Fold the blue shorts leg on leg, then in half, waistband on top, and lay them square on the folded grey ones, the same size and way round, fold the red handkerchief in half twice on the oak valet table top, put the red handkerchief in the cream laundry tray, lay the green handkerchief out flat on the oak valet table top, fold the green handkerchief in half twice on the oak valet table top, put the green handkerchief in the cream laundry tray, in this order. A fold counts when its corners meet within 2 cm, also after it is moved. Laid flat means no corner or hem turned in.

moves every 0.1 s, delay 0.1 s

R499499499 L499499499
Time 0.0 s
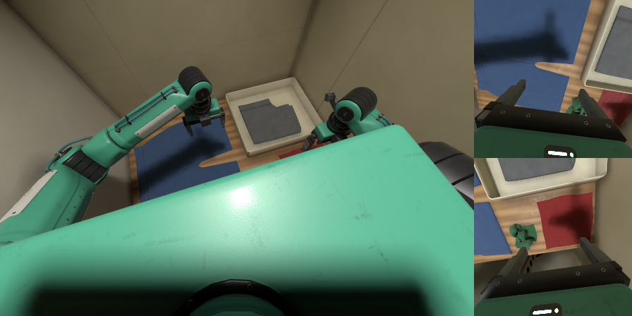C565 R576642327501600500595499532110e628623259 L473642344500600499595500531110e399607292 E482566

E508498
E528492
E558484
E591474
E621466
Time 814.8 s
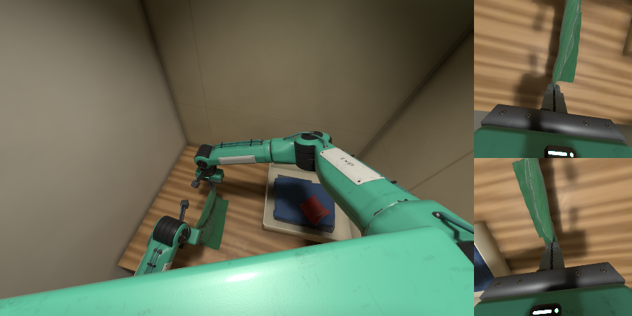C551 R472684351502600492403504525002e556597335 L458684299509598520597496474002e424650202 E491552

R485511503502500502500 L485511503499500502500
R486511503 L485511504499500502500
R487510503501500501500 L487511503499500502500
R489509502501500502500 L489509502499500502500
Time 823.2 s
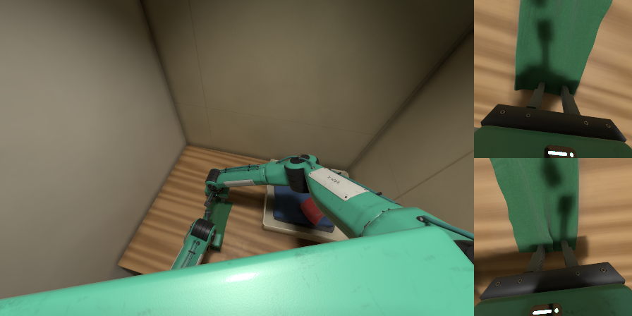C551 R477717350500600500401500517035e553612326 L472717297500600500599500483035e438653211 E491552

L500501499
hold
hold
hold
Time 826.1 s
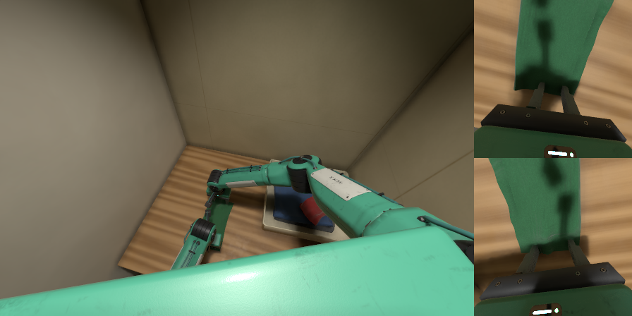C551 R479718349500600500403500523061e555613326 L472717297500600500599500483035e438653211 E491552

R505501497500503500500
R504502497500503500504
R504502497
hold
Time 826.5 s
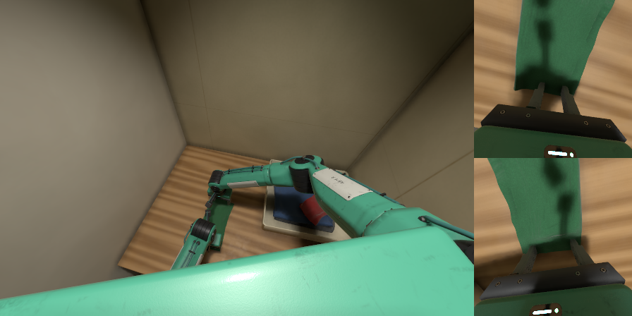C551 R480718349500600500404500526070e556613326 L472717297500600500599500483035e438653211 E491552

R502501498500501500500
hold
R502502499
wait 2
R501502499500500499500
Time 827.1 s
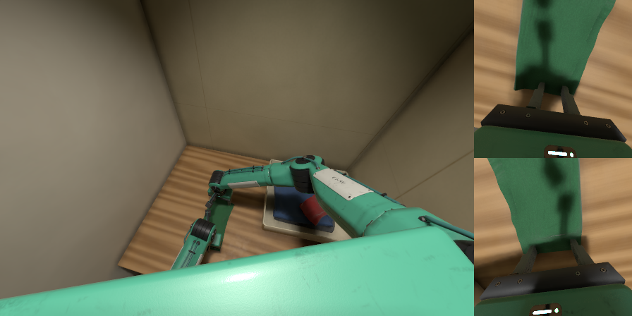C551 R481718349500600500404500527071e557613326 L472717297500600500599500483035e438653211 E491552

hold
R502502499499500499500
hold
hold
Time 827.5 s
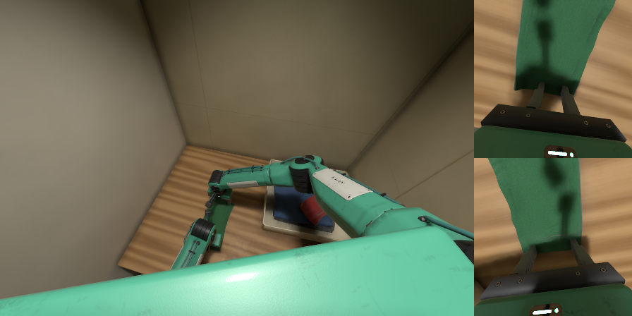C551 R481718349500600499404500527071e556613326 L472717297500600500599500483035e438653211 E491552

hold
R502502498500501499504
R503501498500502499500
R503501497500502499506
R503502497500503499500
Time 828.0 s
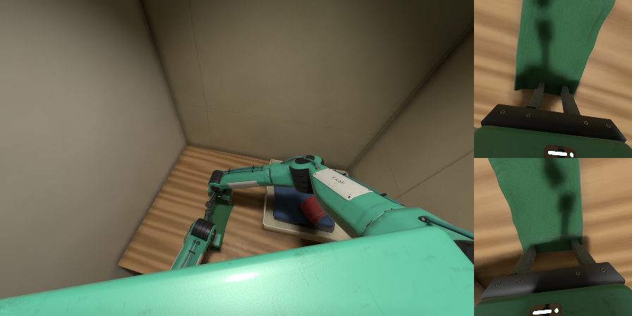C551 R481717348500600500404500528079e557613326 L472717297500600500599500483035e438653211 E491552

R503502497500503499504
R504501497
R503501498500502499500
hold
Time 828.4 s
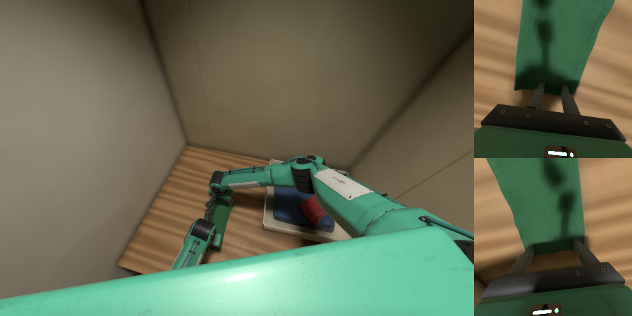C551 R482717348500600500405500531083e558614326 L472717297500600500599500483035e438653211 E491552

hold
R501502499
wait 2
R502502499499500499504
hold
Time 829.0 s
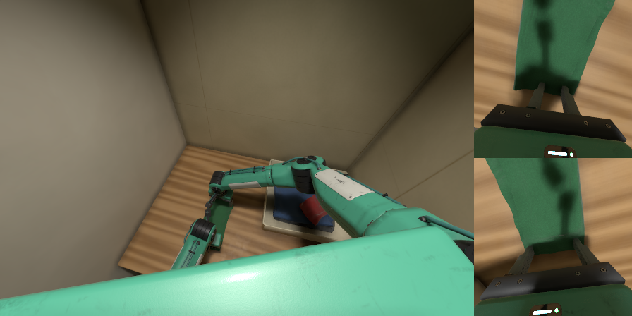C551 R482718348500600500405500532083e558614325 L472717297500600500599500483035e438653211 E491552

R503503498499500499507
R503502498
R503502498
R503501498500500498497
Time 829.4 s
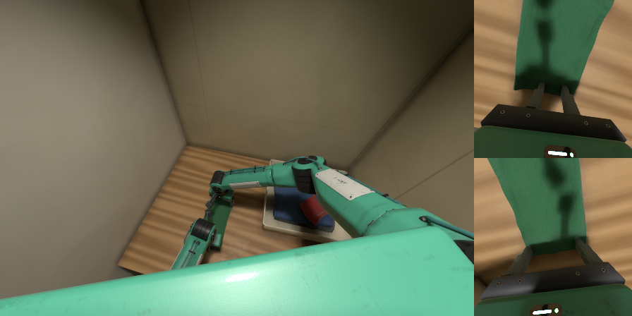C551 R482718348500600499405500532090e558614325 L472717297500600500599500483035e438653211 E491552

hold
hold
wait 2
L500497499
R502502499500501499503 L501495499
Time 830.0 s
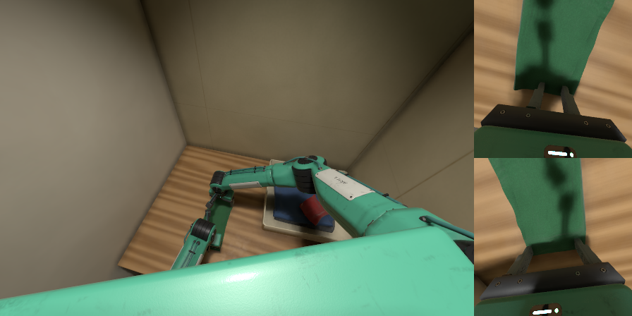C551 R483717347501600500405501532087e559614325 L472717297500600500599500483035e438653211 E491552

L506495497500500501500
R502502499499500499497 L512497495
L514499495501503501500
L512501496501505501500
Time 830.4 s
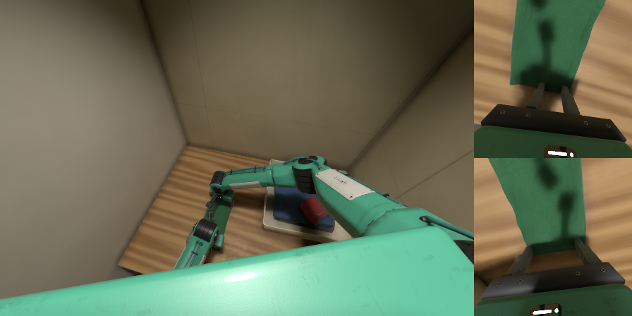C551 R483717347500600499405501532087e559614326 L475716296499600500598501482035e440653211 E491552

L507503498500504501500
L503503499
L500502500
R502502499500500498503
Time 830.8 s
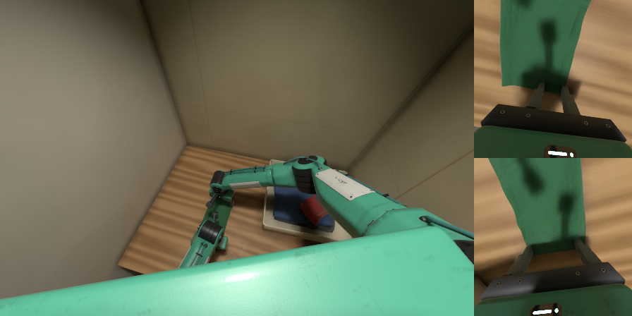C551 R483717347500600499405501532087e559614325 L477717295498600500598502478035e440653211 E491552

hold
R501502499
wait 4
L499500499
hold
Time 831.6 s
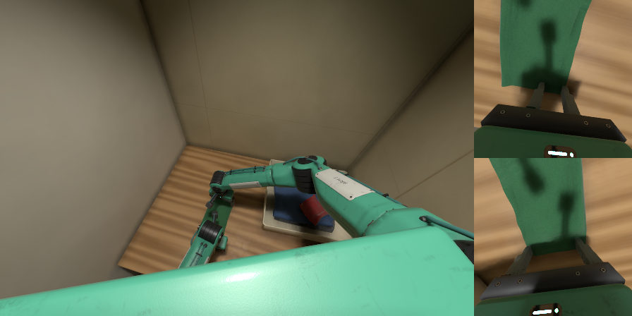C551 R483717348501600499405501532090e558614326 L477717296498600500598502478035e440653211 E491552

hold
L500499500
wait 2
L500500499
L500501499
L500502499
hold
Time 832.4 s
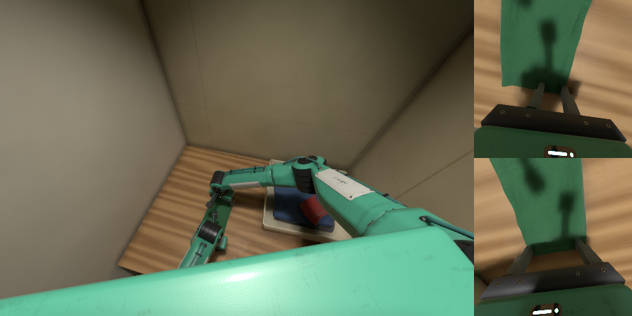C551 R483717348501600499405501532090e558614326 L477717296498600500598502478034e440653211 E491552

L500502499
hold
L500501499
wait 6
L500501499500500500495
L501501499
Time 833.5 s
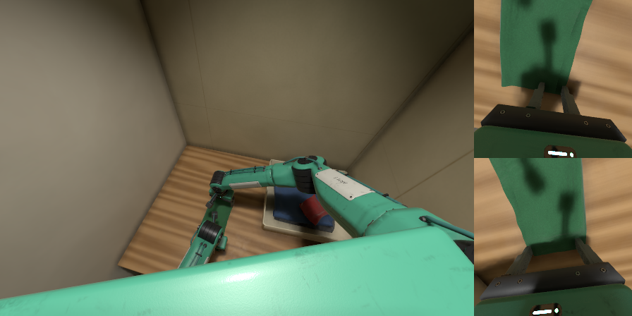C551 R483717348501600500405501532090e558614326 L477717296498600500598502478033e440653212 E491552

L502501499500500500495
L503501498
L503501498500500500496
L503501498
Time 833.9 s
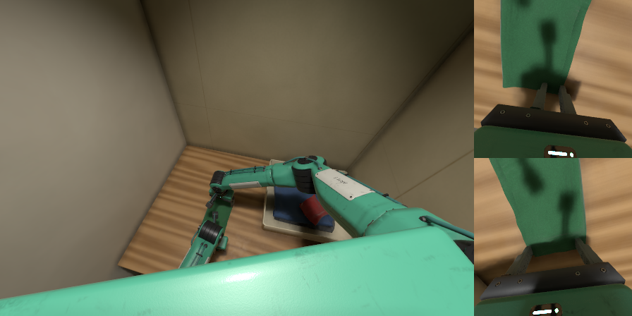C551 R483717348501600499405501532090e558614326 L478717296498600500598502478021e440653211 E491552

L503501499
hold
hold
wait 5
R501494499500502499500 L500493499500501500500
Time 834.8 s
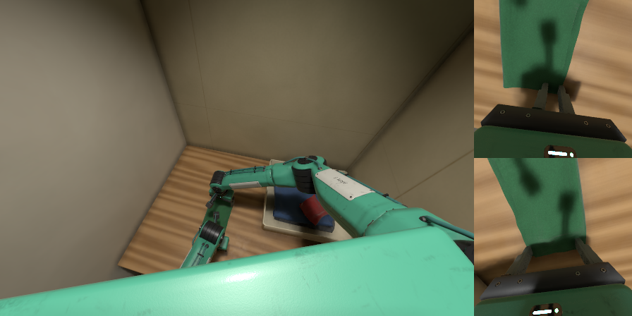C551 R483717348501600500405501532090e558614326 L478717295498600500598502478021e441653212 E491552

R501487498499504499500 L500486499501503499500
R501484499499508500497 L499482501502507499500
R503486498499513501500 L497484502502511499500
R506488498499517501500 L494485504502514498500
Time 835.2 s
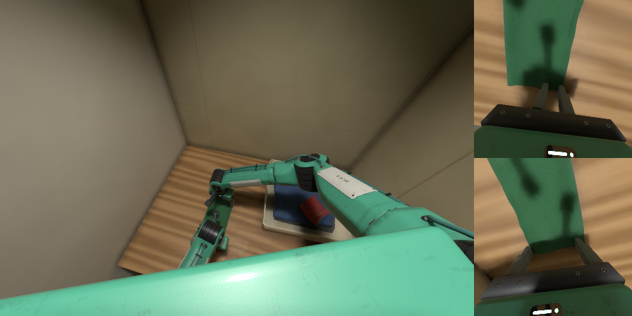C551 R483713347501600499407501538087e561612326 L478713295499600502596501473021e439653210 E491552

R507490498499518502483 L492486507502515498509
R510491498499518502500 L490487509502515498500
R511492497499517502485 L489489510502514498512
R512493497499518501500 L487490512503515498500
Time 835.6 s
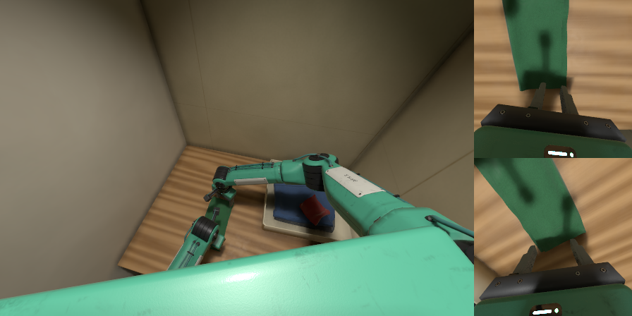C551 R487709347498600497422500562060e569612326 L474707299503600505588500452039e429653214 E491552

R512494497499518501487 L487491512503515498500
R512495497499518502500 L486492514503515497500
R512496497498518502500e516500498 L486494514502515497500
R510497497498517502500 L487495515502515498500
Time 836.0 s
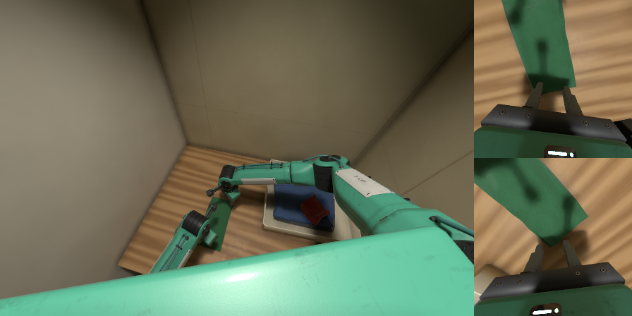C551 R491707346495600497438500578042e575613325 L470703304507599507577499436042e422652218 E491552

R509498498499517502500 L488497515502515498500
R508499497499517502500 L489498515502515498500
R507499497499517502500 L490498514502516498500
R505498498500516502500 L492499515502516498500
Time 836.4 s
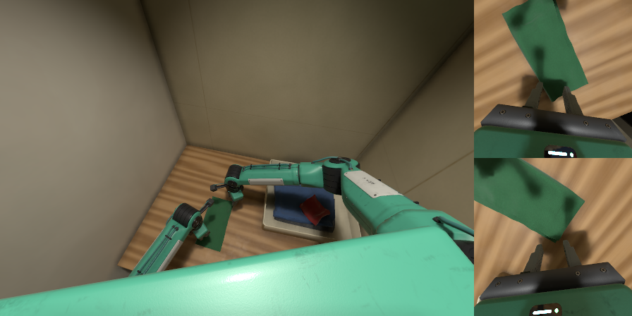C551 R495706345492600496460500592042e581613323 L464702310512599508561499420042e413650224 E491552

R505499498500515502500 L491499517502517497500
R504500497500514502500 L491499519501518497500
R504500497500514503500 L490499520500518498500
R503499497500515503500 L492499522501517498500
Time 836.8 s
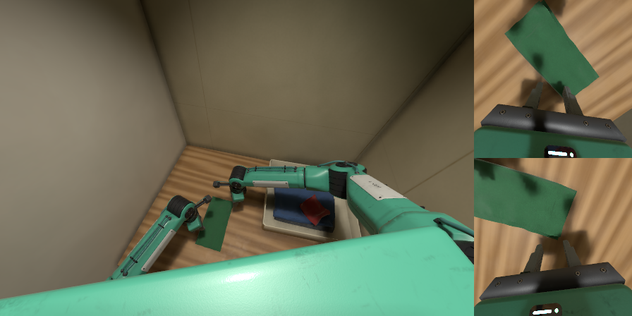C551 R497706345488599498484500599042e587616320 L460702319518598506536499407042e405647236 E491552

R503499497500515503500 L494499522501517497500
R503499497500515502500 L496499523501518497500
R503500498500514502500 L497499525501518498500
R502500497500514503500 L500499526501517498500
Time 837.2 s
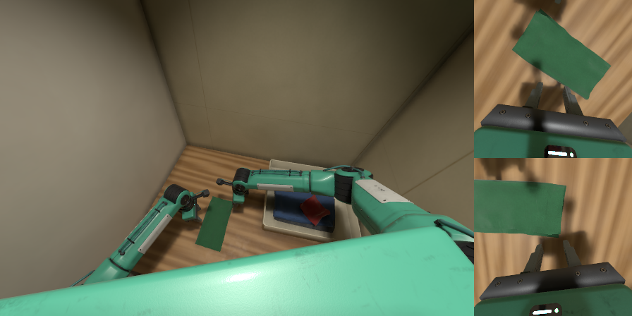C551 R498706344484599501506500600042e590618316 L457702329522597502511499401042e402644247 E491552

R502499497500514503500 L505499527501518497500
R501500497501512502500 L512502529500518498500
R501501497501509502500 L517506530500517500500
R500502497500507501500e501502498 L521508528500514500500
